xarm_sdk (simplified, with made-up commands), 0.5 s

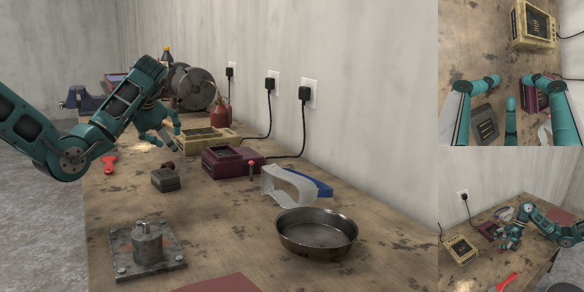R 536 332 94, 52 37 -77, 80 -53 28, 46, tips 0 -31 153, 27 16 152, -27 16 153. Camera 323 -667 393, 32 90 -30, 94 -34 -1
arm.set_servo_cartesian([536.4, 332.2, 93.7, 159.8, -34.6, 68.3])
arm.set_gripper_position(265)
arm.move_thumb(0.0, -31.4, 152.5)
arm.move_index(27.1, 15.7, 152.4)
arm.move_middle(-27.1, 15.6, 152.8)

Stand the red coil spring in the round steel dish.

arm.set_servo_cartesian([527.2, 334.9, 80.3, 144.8, -37.1, 95.3])
arm.set_gripper_position(268)
arm.move_thumb(0.0, -31.5, 152.5)
arm.move_index(27.4, 16.2, 152.3)
arm.move_middle(-27.0, 15.9, 152.7)
